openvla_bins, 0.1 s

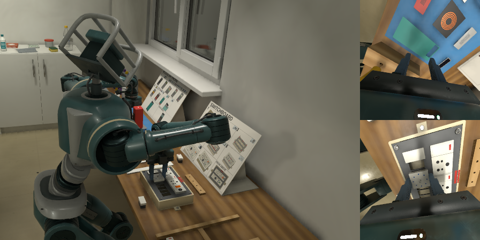R -92 230 1376, -9 92 38, 91 -8 42, 44. L -263 -5 1770, -8 92 38, 66 -24 72, 48. Base. Camera 814, 9 -92 -38

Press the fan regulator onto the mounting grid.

128 128 128 128 128 128 76 128 128 128 128 128 128 111 128 128 128
